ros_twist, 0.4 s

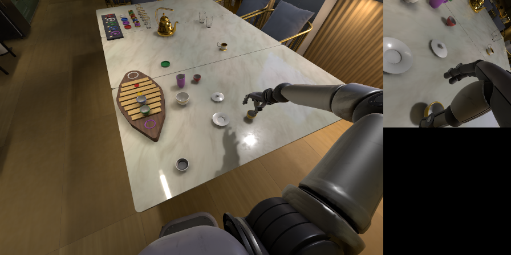R 527 -424 131, 1 0 -100, 99 11 1, 69, tips 13 -2 105, 20 80 106, 5 80 106, -8 34 55. Base. Head -15 55. Camera 121 -23 675, 55 -15 -82, -26 -97 0

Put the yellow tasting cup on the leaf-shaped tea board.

twist: {linear: {x: 0.000, y: 0.000, z: 0.000}, angular: {x: 0.00, y: 0.00, z: 0.00}}
gripper: {position: 0.070}
thumb: {thumb_x: 0.000, thumb_y: 0.000, thumb_z: 0.000}
index: {index_x: 0.000, index_y: 0.000, index_z: 0.000}
middle: {middle_x: 0.000, middle_y: 0.000, middle_z: 0.000}
ring: {ring_x: 0.000, ring_y: 0.000, ring_z: 0.000}
cmd_vel: {linear: {x: 0.017, y: -0.180}, angular: {z: 0.104}}
head: {pan: 0.00, tilt: 0.00}
